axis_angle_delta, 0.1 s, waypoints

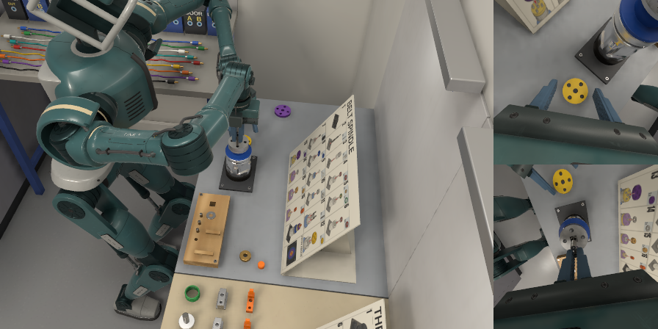R 387 -22 177, 0 -1 -100, 100 1 0, 6. L 385 127 47, 25 -43 -87, -86 -50 0, 68. Base. Camera 517 -911 1103, -8 65 -76, 99 13 1

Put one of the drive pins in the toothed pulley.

right position: 0.0 0.0 -0.6; rotation: 0.74 0.38 -0.56 0.8; gripper: 0.1
left rotation: -0.89 0.42 -0.17 0.3
base: -0.1 0.0 0.0
